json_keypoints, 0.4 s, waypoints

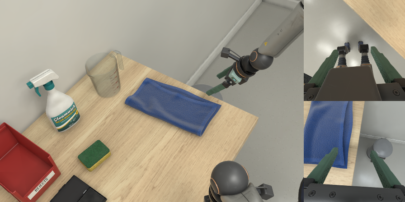R 273 -539 87, 45 -39 -80, -65 -76 0, 80. L 409 -43 170, 0 0 -100, 0 -100 0, 80. Camera 542 201 963, -3 -63 -77, -98 16 -9
{"right": {"points": [218.7, -492.1, 183.6, 305.5, -500.8, 87.2, 240.8, -577.0, 87.7]}, "left": {"points": [408.8, -42.5, 290.2, 408.7, -92.6, 170.3, 408.7, 7.4, 170.2]}}

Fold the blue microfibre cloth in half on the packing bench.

{"right": {"points": [218.7, -492.3, 229.5, 302.8, -499.5, 130.7, 238.2, -575.8, 131.8]}, "left": {"points": [408.6, -42.6, 290.6, 408.6, -92.6, 170.6, 408.6, 7.4, 170.6]}}
